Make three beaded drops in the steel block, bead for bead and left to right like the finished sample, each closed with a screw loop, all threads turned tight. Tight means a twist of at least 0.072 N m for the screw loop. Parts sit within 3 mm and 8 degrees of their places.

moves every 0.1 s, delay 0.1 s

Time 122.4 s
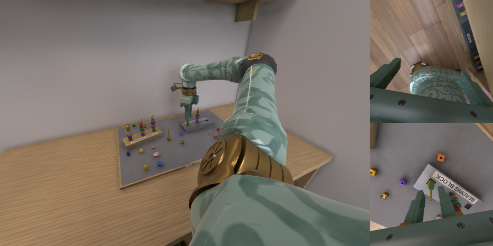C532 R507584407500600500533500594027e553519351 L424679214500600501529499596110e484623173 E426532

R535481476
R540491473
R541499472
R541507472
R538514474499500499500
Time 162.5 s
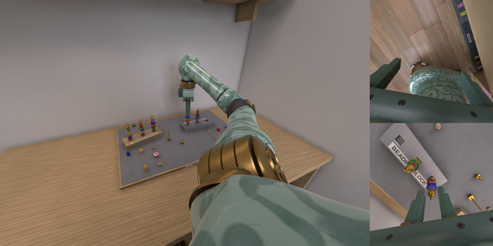C532 R504584408500600500497500400025e547556358 L423679214500600501529499596110e484623173 E426532

R499500500500501500475
hold
hold
hold
R500499499500503500500
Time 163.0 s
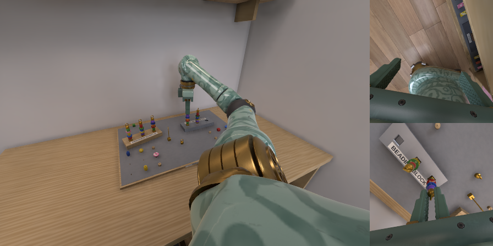C532 R504584409500600500496500400012e547556358 L423679214500600501529499596110e484623173 E426532

R500499499500523500500
R500499499500544500500
R500500499500552501500
R500500500500553501500
R500500500500553500500
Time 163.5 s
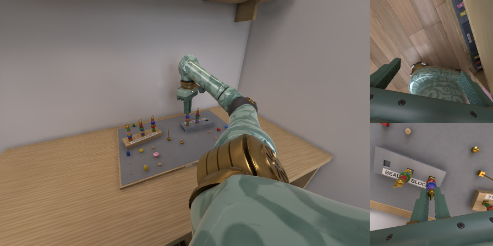C532 R504584409500600500429500430012e548554357 L423679214500600501529499596110e484623173 E426532

R500500499500554500500
R500500499500554501500
R500500499500554501500
R500500499499554501500
R500500500499554501500
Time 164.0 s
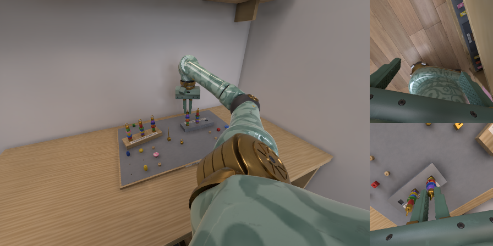C532 R504584408500600500406500535012e550551357 L423679214500600501529499596110e484623173 E426532

R500500500500553501500
R500500499500554500500
R500500499500554500500
R500500500500554501500
R500500500500554501500e499500500
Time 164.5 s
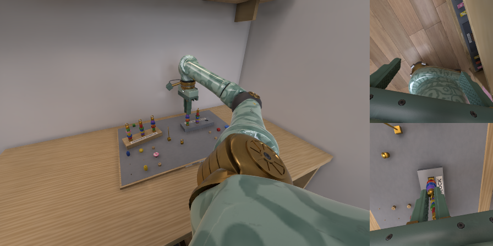C532 R504584409500600500483500598012e550550357 L423679214500600501529499596110e484623173 E426532

R500500500499554501500
R500500500499554501500e499502499
R500500499500554500500
R500500499500554500500
R500500499500554501500e500500500
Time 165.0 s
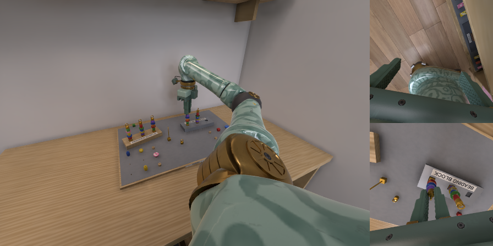C532 R504584409500600501576499565012e550549357 L423679214500600501529499596110e484623173 E426532

R500500499499554501500
R500500499499553501500e499501499
R500500500500554501500
R500500500500554501500e499501500
R500500499500554501500
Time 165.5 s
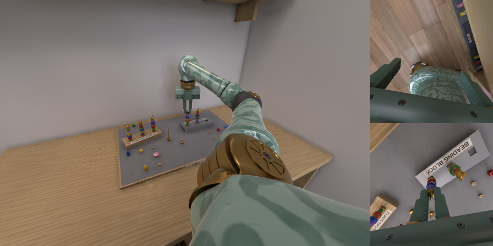C532 R504584409500600500598500479012e550550357 L423679214500600501529499596110e484623173 E426532

R500500499500554501500e499502500
R500500500500554501500
R500500500499550501513
R500500499500531500500
R500500500500511500500
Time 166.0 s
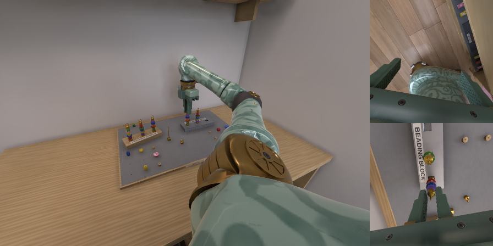C532 R504584408500600500544500410025e550549357 L423679214500600501529499596110e484623173 E426532

hold
hold
hold
R501499499500477500500
R501499499500454500500
R500500500500446500500
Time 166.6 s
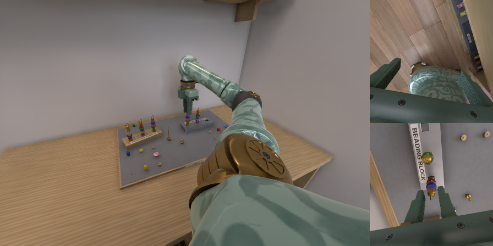C532 R504584408500600500564500424025e550550357 L423679214500600501529499596110e484623173 E426532

R500500500500446500500
R501499500501446500500
R501499500501446500500
R500499500500446499500
R500500500500446499500
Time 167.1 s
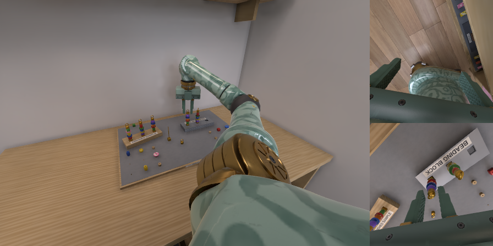C532 R504584409499600500599500517025e549553357 L423679214500600501529499596110e484623173 E426532

R500500500500446499500
R501499499500446499500
R500499499500446500500
R500500500500446500500
R500500500500446500500e501498500
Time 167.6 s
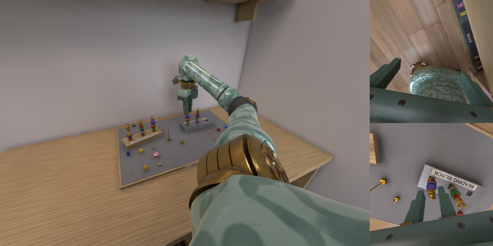C532 R504584408500600500526500597025e548555358 L423679214500600501529499596110e484623173 E426532

R501499500500446500500
R501499500501446499500
R500499500501447500500e500501500
R500500499500446500500
R500499499500446499500e501497500
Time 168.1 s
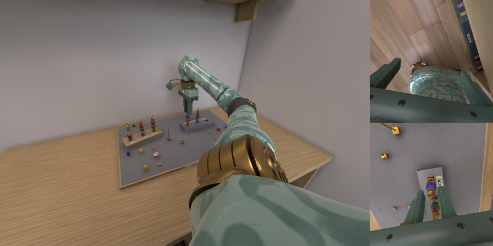C532 R504584408500600500430500571025e548555357 L423679214500600501529499596110e484623173 E426532

R500499500500446499500
R500500500500446500500e500500500
R500500500500446500500
R501499499500446500500e501499500
R500499499500446500500
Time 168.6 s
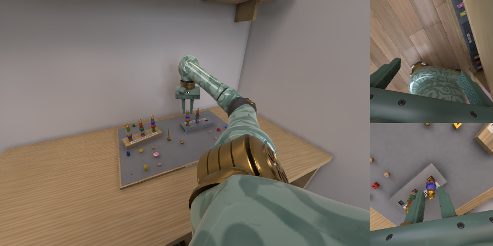C532 R504584408500600500401500486025e548555358 L423679214500600501529499596110e483623173 E426532

R500500500501446500500e500499501
R500500500500446500500
R501499500500446500500
R500499500500446500500
R500500500500450499500
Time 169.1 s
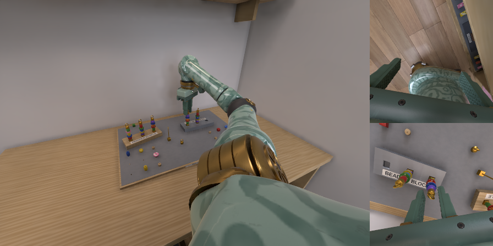C532 R504584409500600500462500408025e547556358 L423679214500600501529499596110e484623173 E426532

R501500500500469500500
R501499499500489500500
hold
R500499500
R500500500500501500475
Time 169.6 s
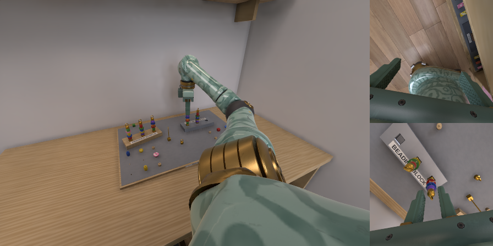C532 R504584408500600500500500400025e546557358 L423679214500600501529499596110e484623173 E426532

hold
hold
hold
R500500500500504500500
R500500500500523500500
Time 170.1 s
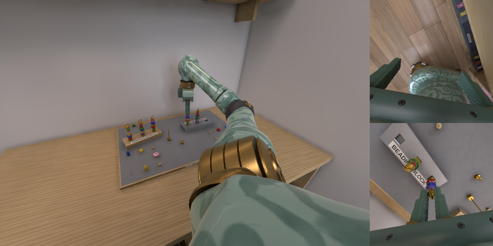C532 R504584409500600500496500400013e546557358 L423679214500600501529499596110e484623173 E426532

R500500500500543501500
R501500499500552501500
R501500499500553500500
R500500500500553500500
R499500500500554500500
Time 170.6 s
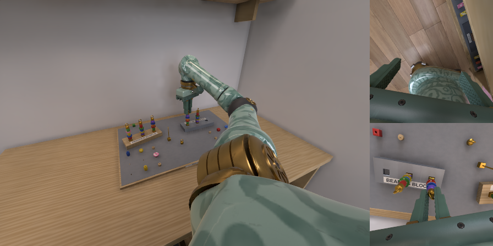C532 R504584409500600500417500443012e548554358 L423679214500600501529499596110e484623173 E426532

R500500500500554500500
R500500499500553501500
R500500499500554501500
R500500499500554501500
R500500500500553500500
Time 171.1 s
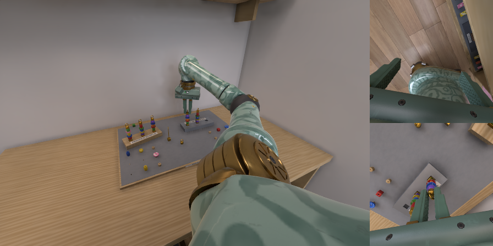C532 R504584408500600500409500542012e549552357 L423679214500600501529499596110e484623173 E426532

R500500500499554500500
R500500500500554501500
R500500499500554501500
R500500499500554501500
R500500500500554500500
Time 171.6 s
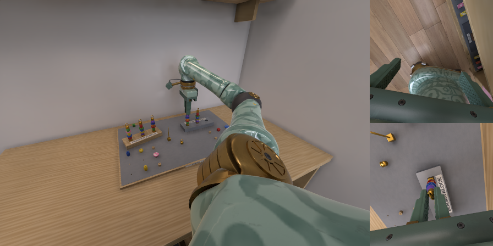C532 R504584408500600500489500599012e550550357 L423679214500600501529499596110e484623173 E426532

R500500500499554500500e498501499
R500500500499553501500
R500500499500553501500
R500500499500554500500e499502499
R500500499500554500500
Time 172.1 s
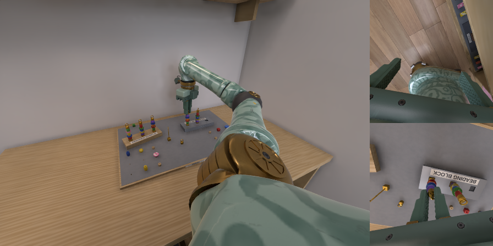C532 R504584409501600500586499552012e550550357 L424679214500600500529499596110e484623173 E426532

R500500500500554501500
R500500499500554501500
R500500499500554501500e499502500
R500500500499554501500 Le500499500
R500500500499554501500e500499499
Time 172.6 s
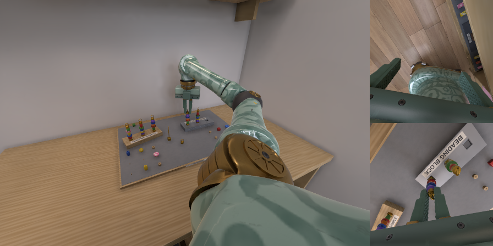C532 R504583408501600500593499463012e551549357 L424679214500600501529499596110e484623174 E426532

R500500499500554501500e499503499
R500500499500550501513
R500500500500531500500
hold
R500499500500501500500
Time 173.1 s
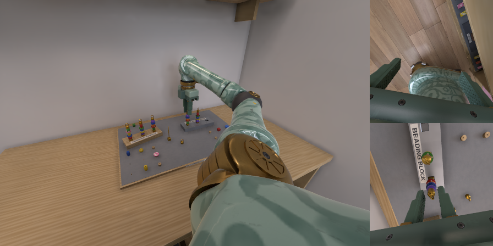C532 R504584409500600500547500412025e550549357 L424679214500600501529499596110e484623174 E426532

hold
hold
R501500499500477500500
R501500499500454500500
R500499500500447500500
R500499500500446500500
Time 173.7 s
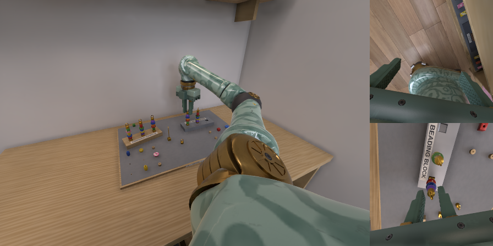C532 R504584408500600500591500459025e550551357 L424679214500600501529499596110e484623174 E426532

R501500500500446500500
R501500500500447500500
R500499500500446499500
R500499500501446499500
R500499500501447500500
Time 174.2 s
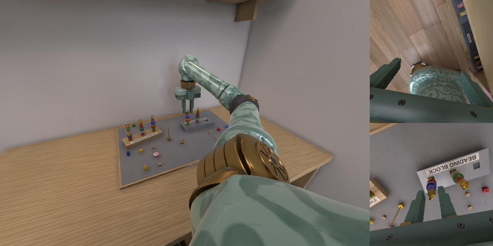C532 R504584409500600500582500557025e549553357 L424679214500600501529499596110e484623174 E426532

R501500500500447500500
R501500499500446499500
R500499499500446499500e499501500
R500499500500447500500
R500499500500446500500e501497500
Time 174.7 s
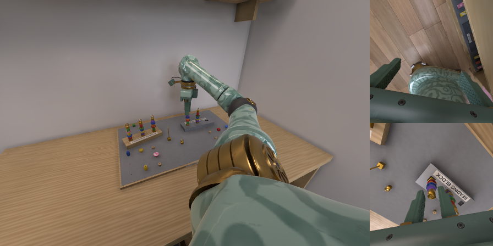C532 R504584409500600500493500600025e548555358 L423679214500600501529499596110e484623174 E426532

R500500500500446500500
R500500500501447499500
R500499500501446500500e500501500
R500499499500446500500
R501499499500447499500e499499501
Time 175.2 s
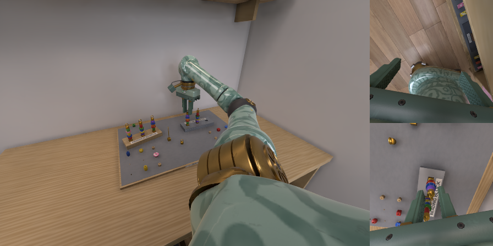C532 R504584408500600500416500554025e548556358 L423679214500600501529499596110e483623173 E426532

R500500500500446499500e501497500
R500500500500446500500
R501499500500446500500e500503499
R501499500500446500500e501501499
R500499499500446500500e501499500
